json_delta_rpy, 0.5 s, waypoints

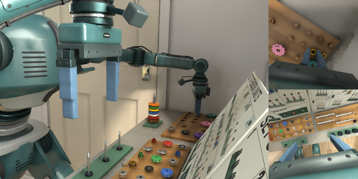R 379 -173 235, 0 0 -100, 0 -100 0, 110. L 448 556 39, -1 0 -100, -25 97 0, 21. Base. Camera 589 -485 326, -40 90 -19, 91 41 2

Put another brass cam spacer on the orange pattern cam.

{"right": {"position": {"x": -0.3, "y": -0.2, "z": 0.1}}, "left": {"position": {"x": -63.3, "y": -66.1, "z": 64.4}, "rotation": {"roll": -0.4, "pitch": -0.3, "yaw": -42.6}, "grip": 0.08}, "base": {"forward": -0.2, "left": 0.0, "turn_left": 0.0}}
